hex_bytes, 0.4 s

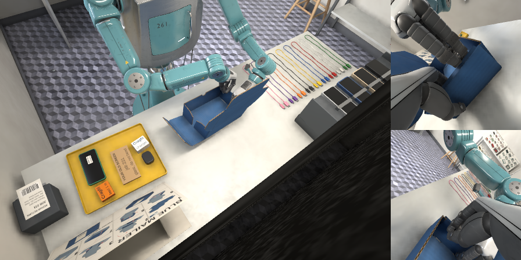R 183 811 676, 2 100 -9, 77 4 64, 0, tips 15 39 124, 21 49 125, 4 46 122. L 237 865 619, -7 95 -29, 76 25 61, 4, tips 15 -36 124, 21 -55 124, 4 -54 124. Base. Camera 890, 5 87 50, 100 -6 0

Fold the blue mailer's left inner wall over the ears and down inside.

80680280A800800800FFF800800800800800800800800800813810835800800800FFF80B7F37F37F981A7F48057E281D800800800
